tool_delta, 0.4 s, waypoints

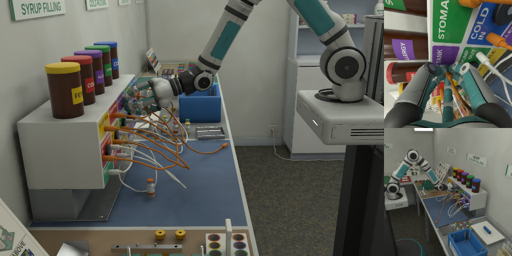R -212 327 1192, -94 27 -21, 34 65 -68, 8, tips 0 -11 146, 12 -2 146, 8 11 146, -7 10 146, -11 -2 145. Base. Camera 1375, -1 33 94, 100 2 0

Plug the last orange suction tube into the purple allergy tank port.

R500500499500500500503t500516489i475506481m484479481r514480482l522505483 B501500500
